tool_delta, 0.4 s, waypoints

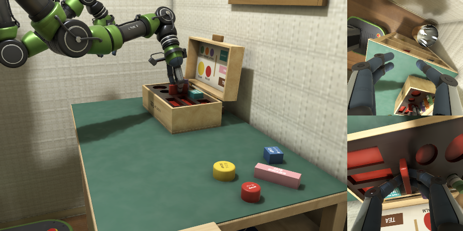R 17 292 1092, 16 98 11, -30 -6 95, 5, tips 0 -9 144, 12 12 146, -12 14 146. L -278 206 1340, 1 100 0, 80 0 60, 45, tips 0 32 145, 12 -31 146, -12 -31 146. Base. Camera 397, 0 34 94, 100 0 0

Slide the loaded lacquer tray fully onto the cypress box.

R496464498501499502495t500526485i500476488m500472486 L499500500500500500499t500500500i500500500m500500500 B500500500
